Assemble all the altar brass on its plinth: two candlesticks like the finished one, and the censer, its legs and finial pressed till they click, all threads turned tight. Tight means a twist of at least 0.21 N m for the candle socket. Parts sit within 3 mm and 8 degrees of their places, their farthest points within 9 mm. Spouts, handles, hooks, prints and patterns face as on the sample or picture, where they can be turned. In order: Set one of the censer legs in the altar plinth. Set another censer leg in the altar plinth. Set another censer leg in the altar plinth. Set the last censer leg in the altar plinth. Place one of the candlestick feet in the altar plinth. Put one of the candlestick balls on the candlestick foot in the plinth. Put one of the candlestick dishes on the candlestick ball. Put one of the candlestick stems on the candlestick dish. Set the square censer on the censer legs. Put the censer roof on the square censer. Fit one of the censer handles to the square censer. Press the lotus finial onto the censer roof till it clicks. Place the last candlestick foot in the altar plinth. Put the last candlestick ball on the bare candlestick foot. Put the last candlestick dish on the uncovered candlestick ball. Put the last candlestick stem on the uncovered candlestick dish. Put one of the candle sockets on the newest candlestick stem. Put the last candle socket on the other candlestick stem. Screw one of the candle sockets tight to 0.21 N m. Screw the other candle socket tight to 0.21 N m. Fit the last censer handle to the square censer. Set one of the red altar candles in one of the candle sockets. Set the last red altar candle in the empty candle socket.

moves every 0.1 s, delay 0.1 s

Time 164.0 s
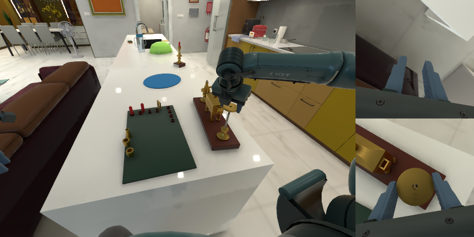C538 R552576360532587537575500434053e602525309 L369594310500600500559500419026e371534235 E478538

R500501500
R501504500
R501505500
R500505500
R500505499
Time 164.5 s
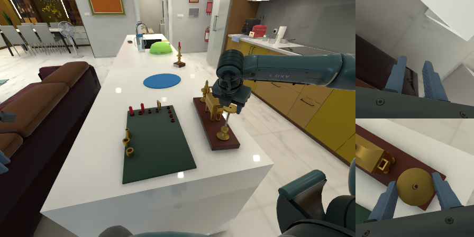C538 R553578360532587537575500434053e602526309 L369594310500600500559500419026e371534235 E478538

R500505499
R500505500
R500505500
R500505500
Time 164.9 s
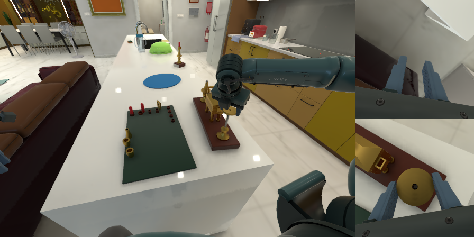C538 R553581360532587537575500434053e602526309 L369594310500600500559500419026e371534235 E478538

R500504500
R500502500
hold
hold
